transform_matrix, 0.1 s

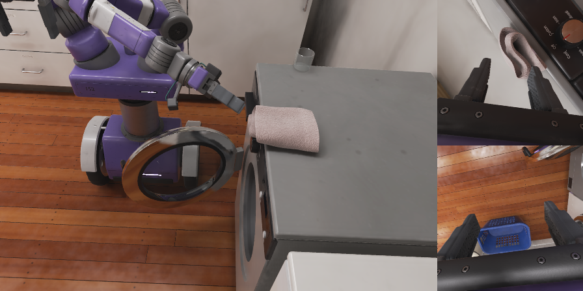R 402 -88 1039, 0 0 -100, 0 100 0, 94. L 471 386 911, 44 85 -30, -72 13 -69, 55. Camera 1048 329 1383, -68 2 -73, -2 100 5
right matrix: -1.000 0.001 0.000 0.402 0.001 1.000 0.000 -0.088 0.000 0.000 -1.000 1.039; gripper: 0.094
left matrix: 0.540 -0.715 0.443 0.471 -0.517 0.134 0.846 0.386 -0.665 -0.686 -0.297 0.911; gripper: 0.055

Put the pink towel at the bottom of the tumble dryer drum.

left matrix: 0.624 -0.629 0.464 0.463 -0.559 0.055 0.827 0.393 -0.546 -0.775 -0.317 0.912
